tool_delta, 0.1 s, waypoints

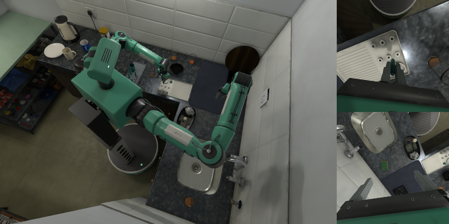R 366 861 472, 0 100 0, -79 0 62, 110. L 6 1274 909, 0 100 0, -67 1 74, 12. Base. Camera 2223, 3 91 42, 100 -4 0

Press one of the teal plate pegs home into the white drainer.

R500500500500500500500 L469454522500499499488 B500499499
